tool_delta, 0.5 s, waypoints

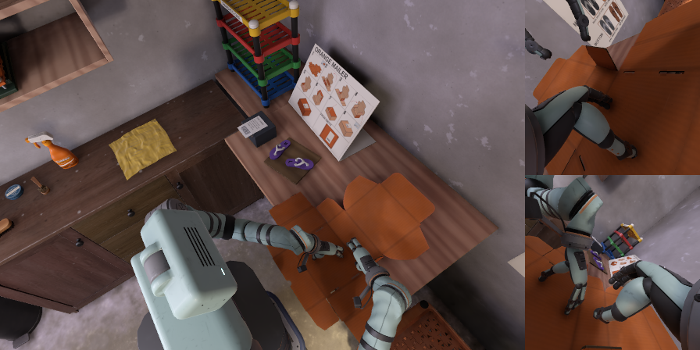R 165 988 318, -12 90 43, -25 -44 86, 48, tips 13 9 105, 18 70 105, 4 69 106. L 93 1105 350, 2 100 1, -99 2 -11, 80, tips 12 7 103, 18 -89 104, 4 -83 107. Base. Camera 1941, -10 84 54, 99 12 0

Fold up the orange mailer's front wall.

R558419465486491517497t500501500i500498500m500499500 L469496491500502572501t501503501i500500500m499494499 B501500500
